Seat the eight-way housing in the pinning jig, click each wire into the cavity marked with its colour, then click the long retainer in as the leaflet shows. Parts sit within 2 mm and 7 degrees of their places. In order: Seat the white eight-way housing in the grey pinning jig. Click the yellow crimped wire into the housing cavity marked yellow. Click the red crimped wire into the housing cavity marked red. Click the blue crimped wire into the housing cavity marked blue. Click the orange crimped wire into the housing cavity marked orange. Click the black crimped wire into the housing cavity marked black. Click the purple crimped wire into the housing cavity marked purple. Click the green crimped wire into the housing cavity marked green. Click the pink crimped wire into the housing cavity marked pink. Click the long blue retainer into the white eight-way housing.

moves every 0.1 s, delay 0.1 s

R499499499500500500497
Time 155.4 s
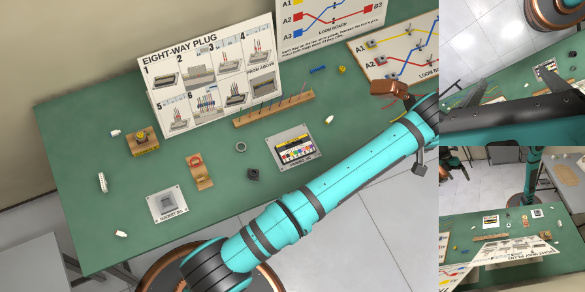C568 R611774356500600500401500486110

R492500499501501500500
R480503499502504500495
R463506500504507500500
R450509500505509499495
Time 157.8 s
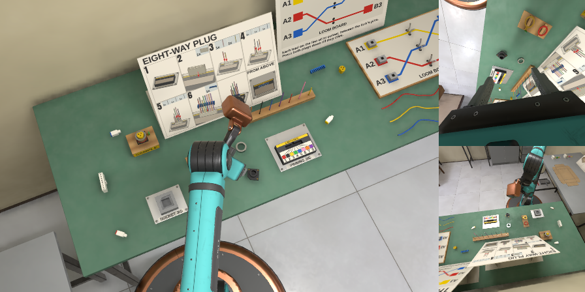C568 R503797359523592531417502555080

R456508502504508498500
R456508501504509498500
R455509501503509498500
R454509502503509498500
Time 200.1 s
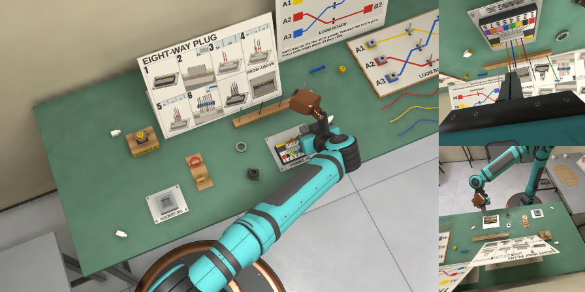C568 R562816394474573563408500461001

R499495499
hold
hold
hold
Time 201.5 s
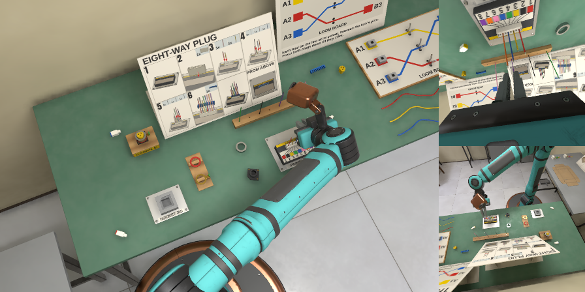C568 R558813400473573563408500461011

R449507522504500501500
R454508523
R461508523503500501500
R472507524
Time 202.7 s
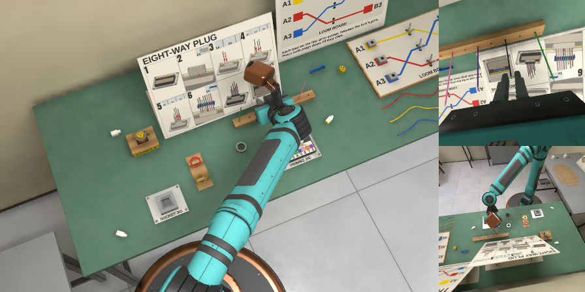C568 R532819420472569566408501461014

hold
R500499499500500500486
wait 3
R499497499
R499494499
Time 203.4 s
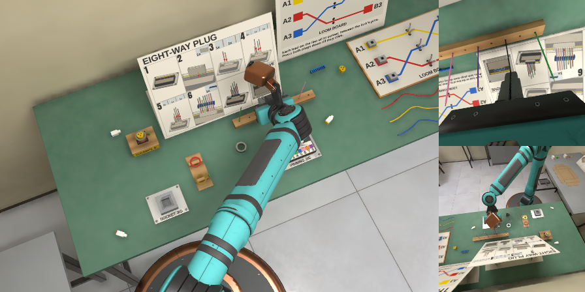C568 R532819420472569566408501461001

R499490499
R500487499
R500481498
R501475497
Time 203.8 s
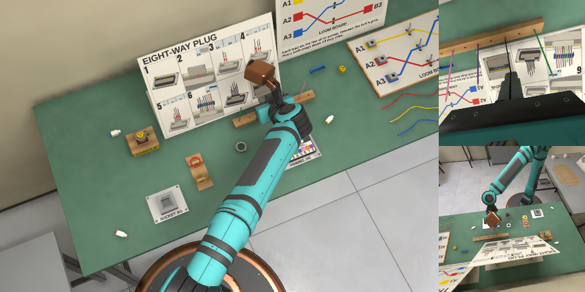C568 R532816420472570566408501461001

R510474489499500500500
R525480476498500499500
R538488464497500499500
R542493458497500499500
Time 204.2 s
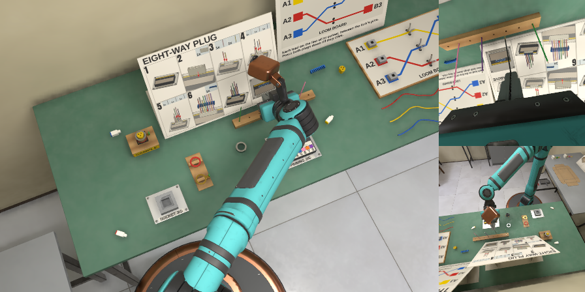C568 R538808415473571565408500461001

R539496458497500499500
R531498459
R523500462
R516501465
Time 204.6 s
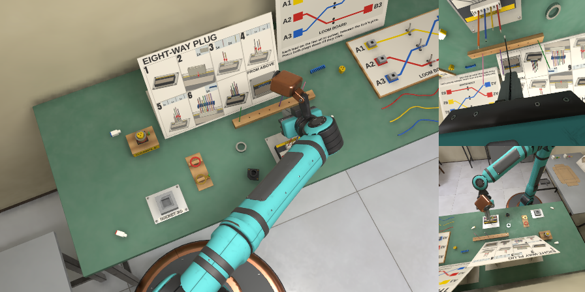C568 R551807400473573563408500461001

R511504474
R505507484
R502507493
hold
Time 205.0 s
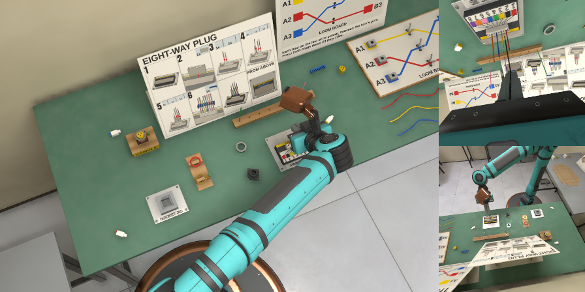C568 R555809392473573563408500461001

hold
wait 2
R499499499
R499500498
R499502498
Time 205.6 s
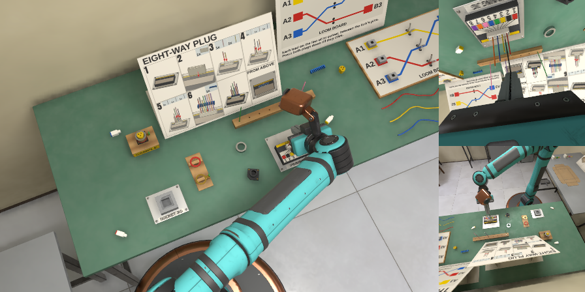C568 R555810391473573563408500461001

R500503499
R500504499
R500505499
R499505499499500500500
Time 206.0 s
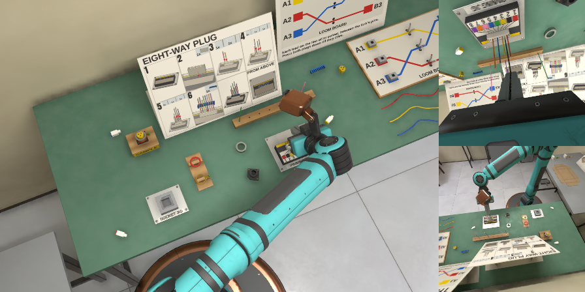C568 R555812391473573563408500461001

R499505500
R500505500
R500506499
R500505499
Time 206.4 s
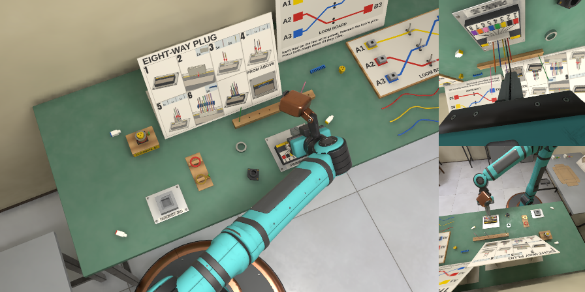C568 R555814391473574562408500461001

R499505499
hold
hold
R500500499
R500498499
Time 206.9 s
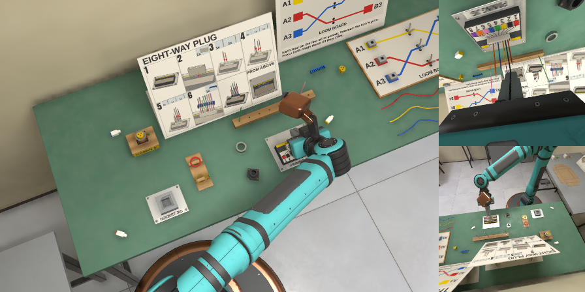C568 R555815391473573563408500461001

R500496499
hold
R499496499
hold
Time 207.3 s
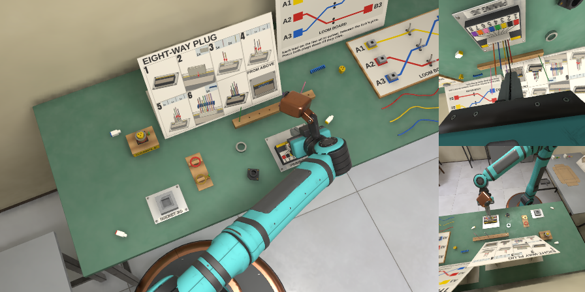C568 R555814391473573562408499461001

hold
hold
R500500499
R500502499500500500514
R500502499500500500508
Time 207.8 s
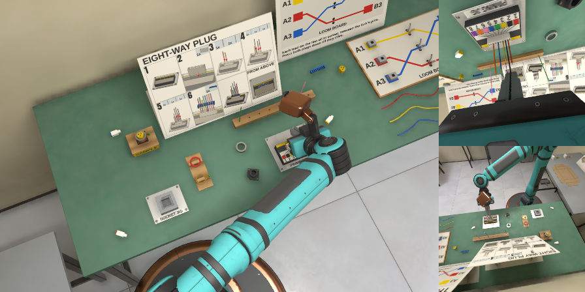C568 R555814391473573562408500461014

R499499500
R497491504
R495485511501500500500
R494486523502500500500
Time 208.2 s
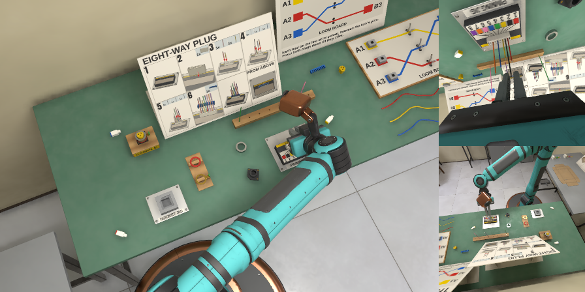C568 R554812393473573562408500461009

R495493533503500501504
R497501544503500501500
R498506548504500500505
R497508546
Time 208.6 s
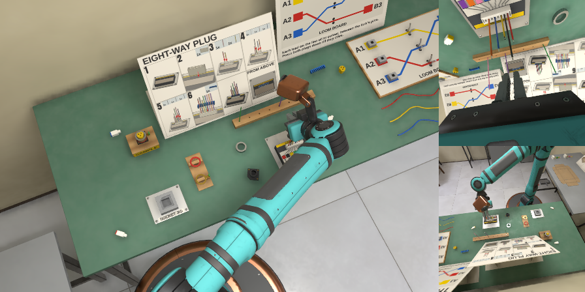C568 R553812408473571565408500461009

R495507539503500500500
R492506532
R490506527
R489505524
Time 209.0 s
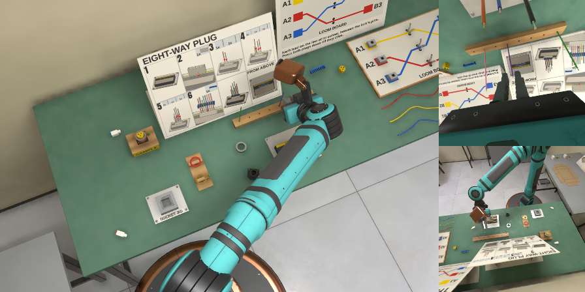C568 R551815421473570566408501461014

R491504520501500500500
R494503513
hold
hold
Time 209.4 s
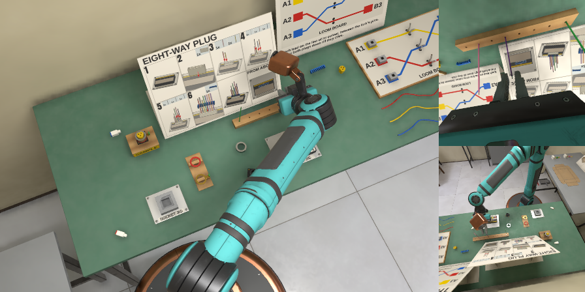C568 R549817427473570566408501461014

hold
hold
R499498499500500500486
hold
hold
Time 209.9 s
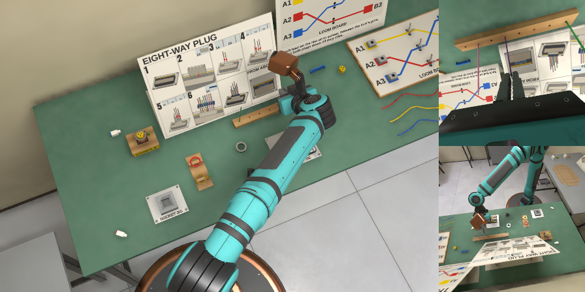C568 R549817427473570566408501461002

hold
R499497499
R499495499
R499491499
R499487499
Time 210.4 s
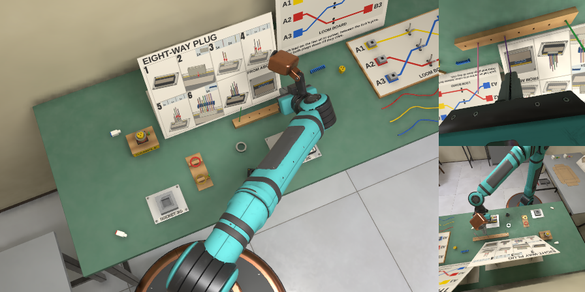C568 R549816427473570566408501461001

R500481498
R501474497
R506473487499500500500
R514480470498500499500
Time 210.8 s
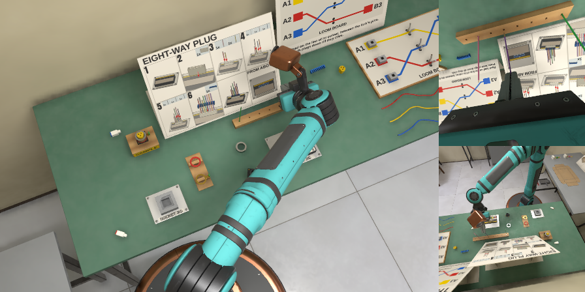C568 R549808425473570566408501461001

R521488455497500499500
R524493449497500499500
R523495450497500500500
R521498454497500500500
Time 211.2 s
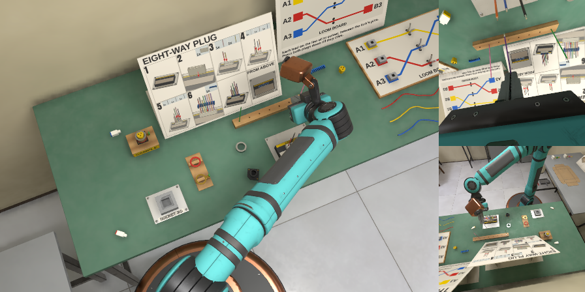C568 R557805409473572564408500461001

R517500460
R514502466
R510504475
R505507485
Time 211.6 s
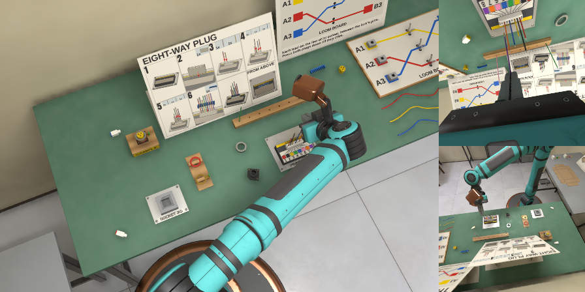C568 R563805396473573563408500461001

R501507494
hold
hold
hold
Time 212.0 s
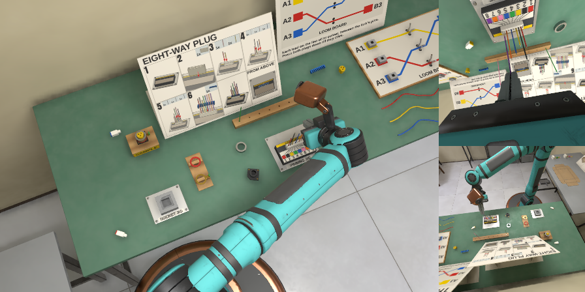C568 R564808395473573562408500461001

hold
R499499498
hold
R499501498
R499503498
R499505499
R499505499
R499505499
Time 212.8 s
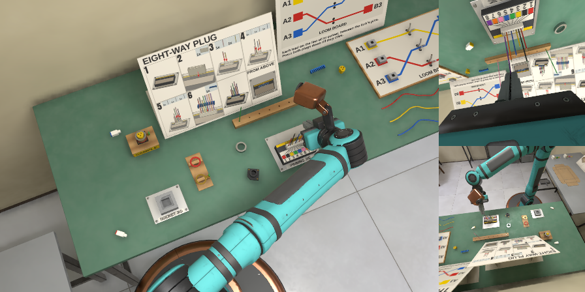C568 R564809395473573563408500461001

R500505499
R500505499
R500505499
R499505499
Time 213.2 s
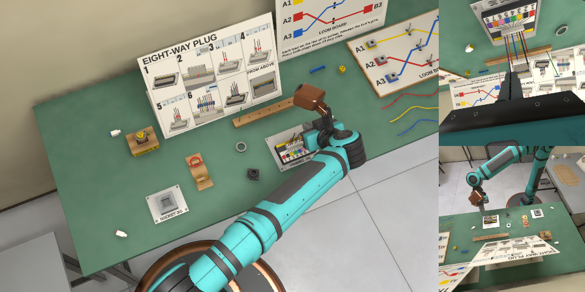C568 R564811395473573562408499461001

R499505499
hold
hold
R499501499
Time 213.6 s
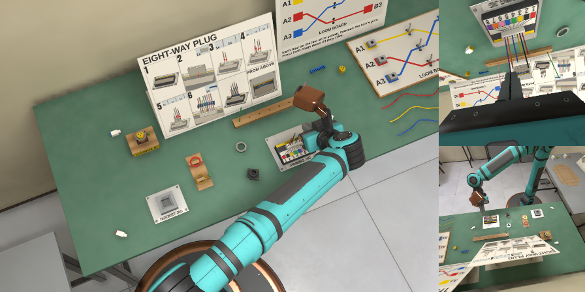C568 R564812395473573563408500461001

R499498499
R499496499
hold
hold
hold
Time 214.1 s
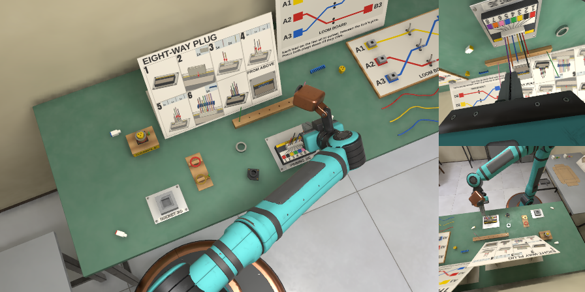C568 R564812395473573563408500461001

R499499499
R499500499500500500514
R499500499500500500508
R499498500
R497490505
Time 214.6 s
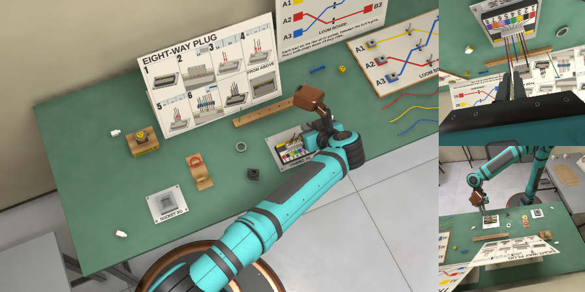C568 R564812395473573562408499461009

R491483511
R476485512
R459492509502500500500
R446499505503500500505
